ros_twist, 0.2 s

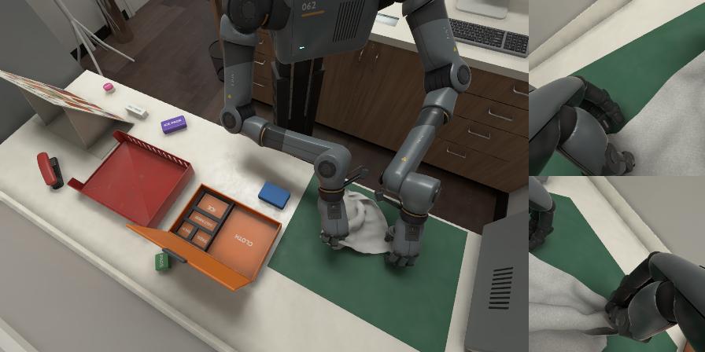R 609 -101 70, 12 0 -99, 98 -18 12, 0, tips 16 47 119, 24 52 124, 6 56 125, -13 48 121. L 678 56 17, 1 -1 -100, -95 30 -1, 36, tips 16 -20 123, 26 -73 124, 6 -73 125, -15 -73 121. Base. Camera 747 -298 800, -45 5 -89, 22 97 -5

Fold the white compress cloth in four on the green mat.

right_twist: {linear: {x: 0.000, y: 0.000, z: 0.000}, angular: {x: 0.00, y: 0.00, z: 0.00}}
right_gripper: {position: 0.000}
right_thumb: {thumb_x: 0.000, thumb_y: 0.000, thumb_z: 0.000}
right_index: {index_x: 0.000, index_y: 0.000, index_z: 0.000}
right_middle: {middle_x: 0.000, middle_y: 0.000, middle_z: 0.000}
right_ring: {ring_x: 0.000, ring_y: 0.000, ring_z: 0.000}
left_twist: {linear: {x: 0.000, y: 0.000, z: 0.000}, angular: {x: 0.00, y: 0.00, z: 0.00}}
left_gripper: {position: 0.035}
left_thumb: {thumb_x: -0.004, thumb_y: -0.005, thumb_z: 0.004}
left_index: {index_x: 0.000, index_y: 0.000, index_z: 0.000}
left_middle: {middle_x: 0.000, middle_y: 0.000, middle_z: 0.000}
left_ring: {ring_x: 0.000, ring_y: 0.000, ring_z: 0.000}
cmd_vel: {linear: {x: 0.000, y: 0.000}, angular: {z: 0.00}}
